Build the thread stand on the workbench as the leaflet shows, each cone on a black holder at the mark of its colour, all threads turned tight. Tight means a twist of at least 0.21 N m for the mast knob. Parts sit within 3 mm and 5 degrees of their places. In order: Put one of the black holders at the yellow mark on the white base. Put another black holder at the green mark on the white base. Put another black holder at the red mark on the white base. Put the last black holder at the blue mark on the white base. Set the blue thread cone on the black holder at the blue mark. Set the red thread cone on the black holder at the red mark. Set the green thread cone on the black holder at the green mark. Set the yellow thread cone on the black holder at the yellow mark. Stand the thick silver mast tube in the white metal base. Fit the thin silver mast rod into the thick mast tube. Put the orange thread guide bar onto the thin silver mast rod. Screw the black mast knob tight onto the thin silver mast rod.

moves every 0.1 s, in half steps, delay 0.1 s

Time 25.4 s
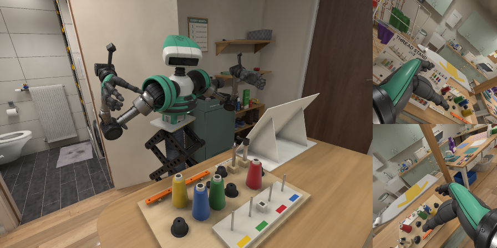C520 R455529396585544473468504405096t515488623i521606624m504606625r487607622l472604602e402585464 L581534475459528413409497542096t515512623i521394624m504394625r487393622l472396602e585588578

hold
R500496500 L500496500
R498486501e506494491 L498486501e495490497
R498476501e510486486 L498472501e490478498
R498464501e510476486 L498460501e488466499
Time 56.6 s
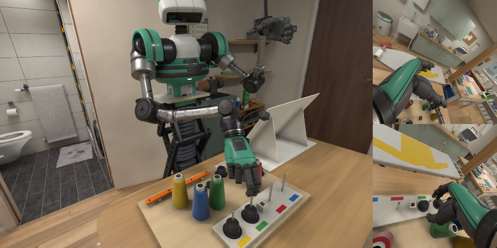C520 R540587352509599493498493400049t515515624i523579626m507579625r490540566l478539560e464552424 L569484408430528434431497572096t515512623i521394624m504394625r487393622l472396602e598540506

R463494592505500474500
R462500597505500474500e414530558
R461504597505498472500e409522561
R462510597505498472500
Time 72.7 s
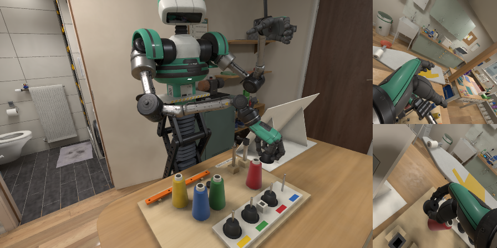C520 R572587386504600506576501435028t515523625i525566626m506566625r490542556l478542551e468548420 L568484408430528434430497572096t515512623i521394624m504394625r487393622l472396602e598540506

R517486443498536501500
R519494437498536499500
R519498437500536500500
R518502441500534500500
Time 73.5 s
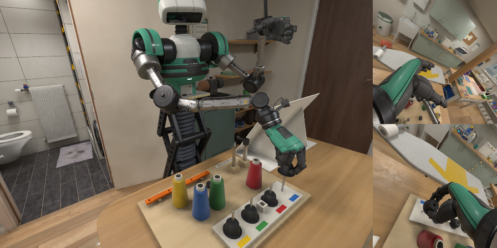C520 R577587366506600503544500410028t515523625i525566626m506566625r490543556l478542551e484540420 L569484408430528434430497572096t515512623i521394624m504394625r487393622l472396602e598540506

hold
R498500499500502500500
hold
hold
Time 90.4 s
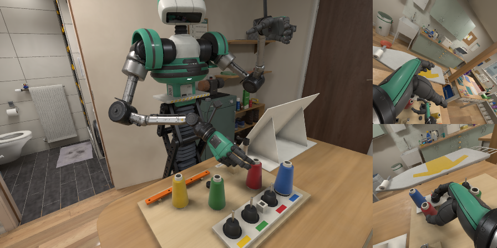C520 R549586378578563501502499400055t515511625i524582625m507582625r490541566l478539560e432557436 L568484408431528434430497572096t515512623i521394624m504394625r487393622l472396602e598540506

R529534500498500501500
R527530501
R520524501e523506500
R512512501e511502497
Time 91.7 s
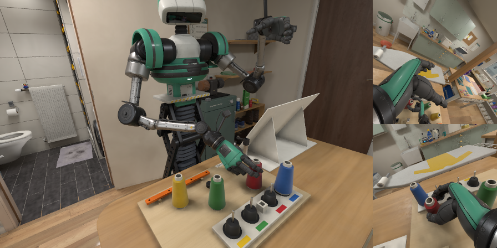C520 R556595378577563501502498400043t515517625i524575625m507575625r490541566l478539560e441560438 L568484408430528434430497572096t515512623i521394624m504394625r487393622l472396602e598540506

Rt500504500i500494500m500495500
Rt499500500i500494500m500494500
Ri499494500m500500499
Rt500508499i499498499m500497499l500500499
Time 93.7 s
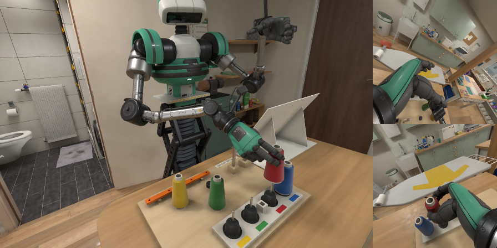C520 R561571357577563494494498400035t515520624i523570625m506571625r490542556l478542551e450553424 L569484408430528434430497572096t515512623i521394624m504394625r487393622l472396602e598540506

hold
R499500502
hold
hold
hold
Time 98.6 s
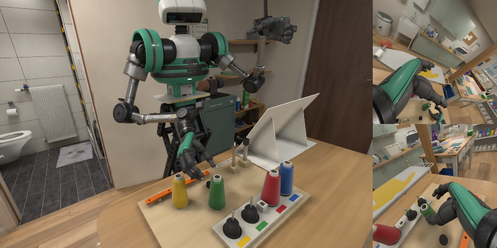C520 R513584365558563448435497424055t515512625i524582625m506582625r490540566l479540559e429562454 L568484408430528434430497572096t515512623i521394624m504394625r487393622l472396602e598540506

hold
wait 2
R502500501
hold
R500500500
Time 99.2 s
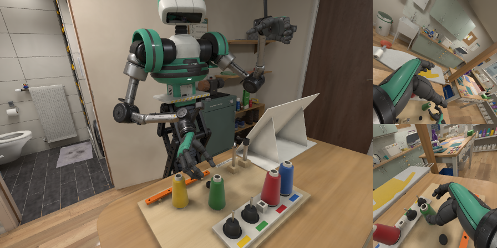C520 R513584365558563448435497424055t515512625i524582625m506582625r490540566l479540559e429562454 L568484408430528434430497572096t515512623i521394624m504394625r487393622l472396602e598540506

hold
hold
R508512494
R518526488500498500500
R523532483
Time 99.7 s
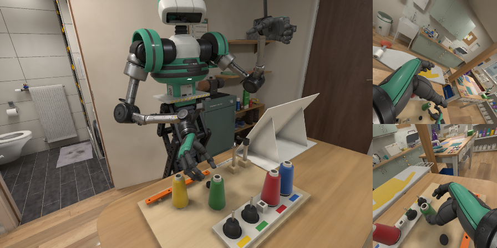C520 R514587364558563448435497424055t515512625i524582625m506582625r490540566l479540559e431563453 L568484408430528434430497572096t515512623i521394624m504394625r487393622l472396602e598540506

R524532481
R521530483
R518524486
R510514492
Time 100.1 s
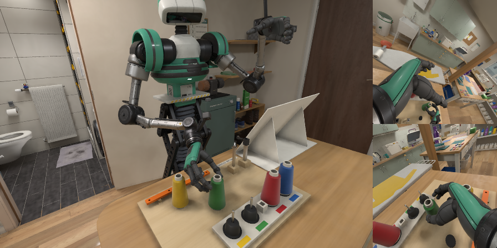C520 R519593360558563448435497424055t515512625i524582625m506582625r490540566l479540559e436564452 L568484408431528434430497572096t515512623i521394624m504394625r487393622l472396602e598540506

hold
hold
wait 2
R500500500t500502500i500497500m500497500
R500500500501500498500t500505500i500495500m500495500
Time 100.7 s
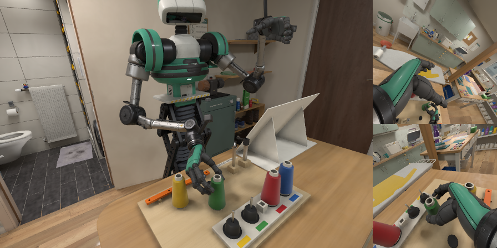C520 R519594359558563448435497424054t515512625i524581625m506581625r490540566l479540559e437564451 L568484408430528434430497572096t515512623i521394624m504394625r487393622l472396602e598540506

R502500501i500495500m500495500
R502500501500500500500t500504500i500495500m500495500
Rt500504500i500495500m500495500
Rt500504500i500495500m500495500
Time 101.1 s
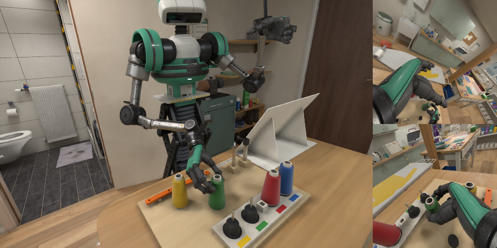C520 R520594359559563449435498424044t515517625i524575625m506575625r490540566l479540559e437564452 L568484408430528434430497572096t515512623i521394624m504394625r487393622l472396602e598540506

Rt500504500i500495500m500495500
Rt500501500i500495500m501495500
Ri500497500m501500500
Rt500508498m500497498r500500499
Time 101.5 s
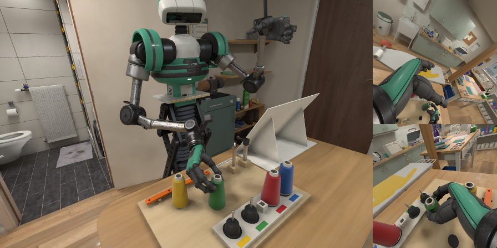C520 R519594359558563448435498424038t515518625i524570626m506571626r490540566l479540559e437564451 L568484408430528434430497572096t515512623i521394624m504394625r487393622l472396602e598540506

R500500500t501516497i499496499m499495498r500500497l500500497
Rt501520496i499492498m499492498
Rt501518496m500491497r500500497
Rt501518496i499490497m500490497r500500497l500500498
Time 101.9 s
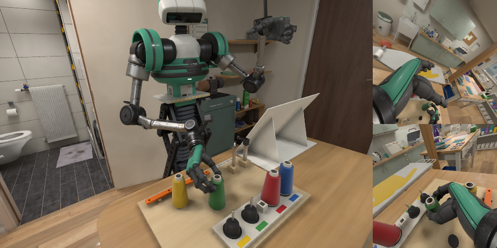C520 R520594359558563449435498424035t515521624i524570626m506572625r490540563l479540557e437564451 L568484408430528434430497572096t515512623i521394624m504394625r487393622l472396602e598540506

R500498500r500500497l501501498
R501484498i499491498r500500497l501501498e496496491
R503466497r500500497l500501498
R510450494500496500500
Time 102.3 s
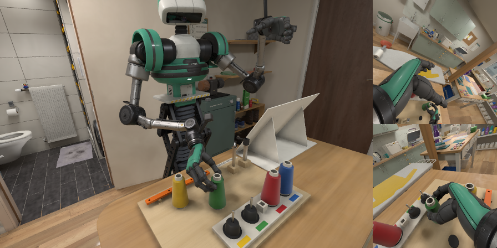C520 R520591359558563449435498424035t515521624i524570625m506571625r491540559l479541554e437563450 L568484408430528434430497572096t515512623i521394624m504394625r487393622l472396602e598540506

R518442488500490500500t502518496r499501498l500500498
R531434477500484500500
R546430469500478500500l500501498e514484448
R561438458499476498500r500501499e527480439
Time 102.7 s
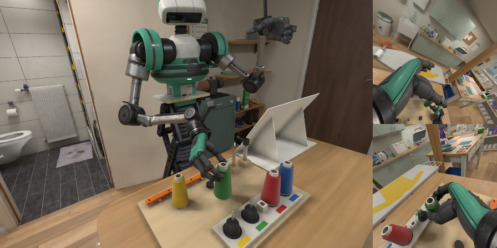C520 R525580356563563454442498419035t515520624i524570625m506571625r490541557l479541552e438562446 L568484408430528434430497572096t515512623i521394624m504394625r487393622l472396602e598540506

R569454452498476499500e537480439
R564468455500480500500e541482447
R553478465500484500500r500502499
R532496480500488500500
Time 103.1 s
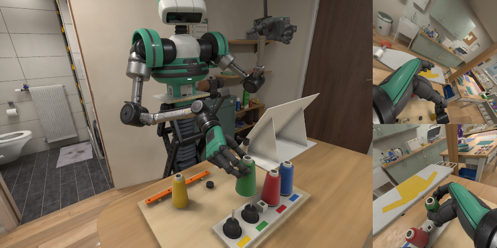C520 R539570346570563465456498410035t515520624i524570625m506571625r490542556l478542551e446558432 L569484408431528434430497572096t515512623i521394624m504394625r487393622l472396602e598540506

R515512492
R502514499
hold
hold
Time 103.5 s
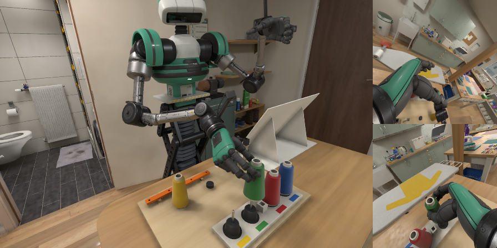C520 R541572344570563467459498409035t515520624i524570625m506571625r490543556l478542551e448557431 L568484408430528434430497572096t515512623i521394624m504394625r487393622l472396602e598540506

hold
R498514499498500499500
R499532498
R498544499
R498544499
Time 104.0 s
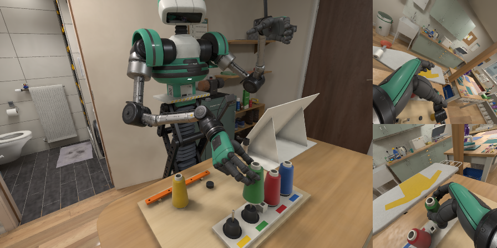C520 R541576344571562466459497409035t515520624i524570625m506571625r490543556l478542551e448558433 L568484408430528434430497572096t515512623i521394624m504394625r487393622l472396602e598540506

R498540499
R498534499e501502504
R500530500e499500502
R499528502
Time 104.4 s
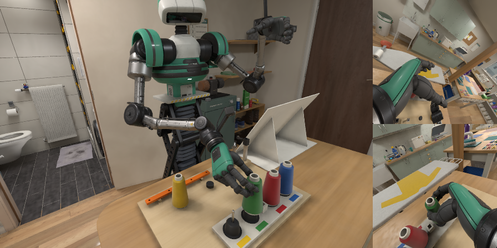C520 R541585344571562466459497409035t515520624i524570625m506571625r490543556l478542551e448559434 L568484408430528434430497572096t515512623i521394624m504394625r487393622l472396602e598540506

R499528502
R500524500
R500514500
hold
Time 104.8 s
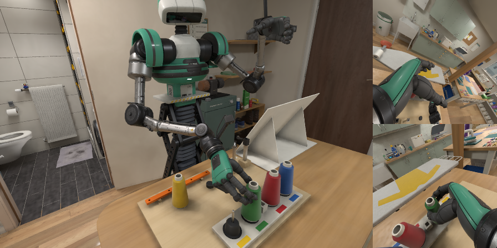C520 R541590344571562466459497409035t515520624i524570625m506571625r490543556l478542551e449560435 L568484408430528434430497572096t515512623i521394624m504394625r487393622l472396602e598540506

hold
Rt501509499i499495499m500495499
Rt499500500i500499500m500499500
Rt500499500i500501500m500501500
R500500500t500499500i500502500m500502500
Rt500499500i500502500m500502500
Rt500498500i500503500m500503500
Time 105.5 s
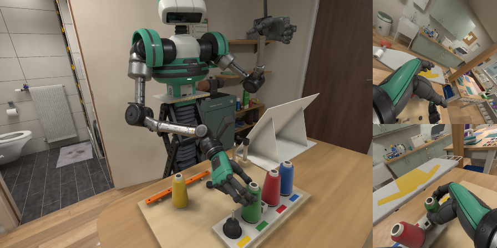C520 R541590344571562466459497409040t516518625i524572626m506573625r490543556l478542551e449560435 L568484408430528434430497572096t515512623i521394624m504394625r487393622l472396602e598540506

Rt500495500i500506500m500505500r500499504l500499503
R500498500t499497500
Rr500497504l501498506
R498496501i500502500m500502500r500499505l500499503
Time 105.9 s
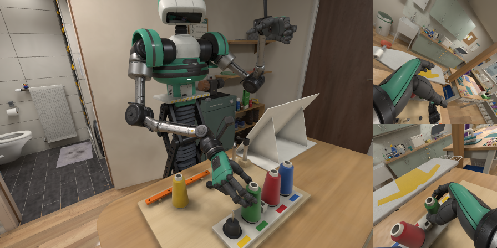C520 R541590344571562466459497409048t515515625i524578626m506578625r490542559l478541554e449560435 L568484408430528434430497572096t515512623i521394624m504394625r487393622l472396602e598540506

R486484505t500497500i500504500m500504500r500499505l500500503
R474470512r500500504l500500502
R460460516
R449460521r500500501
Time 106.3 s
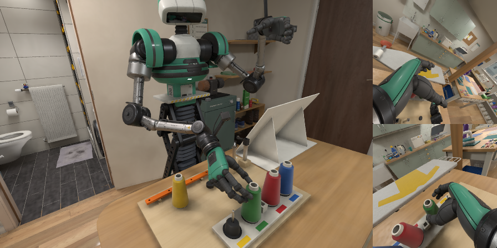C520 R536585346570562466459497409055t515512625i524582626m507582625r490540565l478540558e443560436 L569484408430528434430497572096t515512623i521394624m504394625r487393622l472396602e598540506

R433468526502500501500l500500501e427488509
R420480528e413482516
R405490530502498501500e401474523
R396494534l501499501e394464532
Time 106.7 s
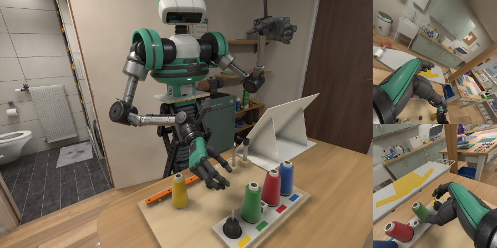C520 R520580352570563467459498409055t515512625i524582626m507582625r490540566l478540559e426556440 L568484408430528434431497572096t515512623i521394624m504394625r487393622l472396602e598540506

R391496535502498501500
R391496537501498502500
R393496538
R395496536502498501500e409428546
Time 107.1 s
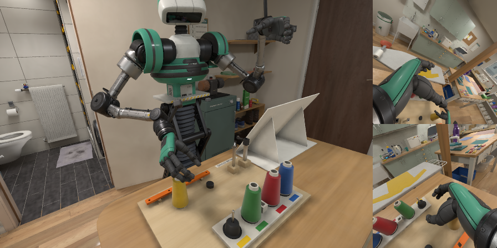C520 R497579361570564468460498408055t515512625i524582626m507582625r490540566l479539560e405545449 L568484408430528434431497572096t515512623i521394624m504394625r487393622l472396602e598540506

R402498532502496501500
R419504526
R455518513
R492528500
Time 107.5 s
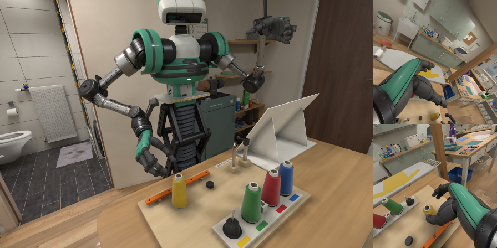C520 R481581367571564470462499408055t515512625i524582626m507582625r490540566l479539560e393535459 L568484408430528434430497572096t515512623i521394624m504394625r487393622l472396602e598540506

R505522495
hold
hold
hold
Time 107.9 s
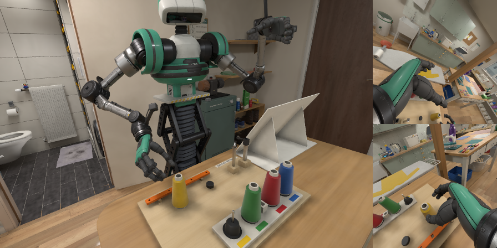C520 R482583366570564470462499408055t515512625i524582626m507582625r490540566l479539560e395537459 L569484408430528434430497572096t515512623i521394624m504394625r487393622l472396602e598540506

hold
hold
hold
R498500499
hold
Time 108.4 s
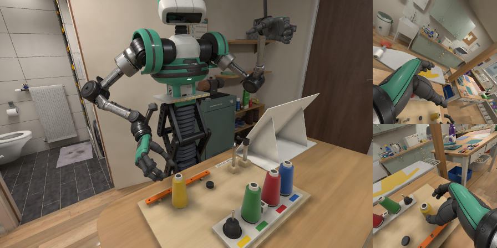C520 R482583366570564470462499408055t515512625i524582626m507582625r490540566l479539560e395537459 L568484408430528434430497572096t515512623i521394624m504394625r487393622l472396602e598540505

hold
hold
R512512495499498502500
R523526490e518518480
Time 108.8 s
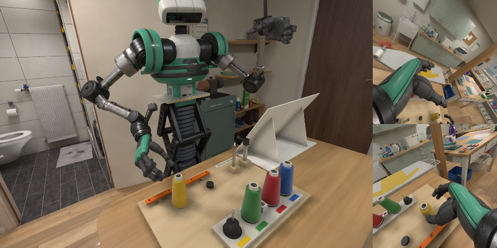C520 R482584366570565470462499407055t515512625i524582626m507582625r490540566l479539560e395538458 L568484408430528434430497572096t515512623i521394624m504394625r487393622l472396602e598540505

R528532487
R528534487
R527532491
R522526494
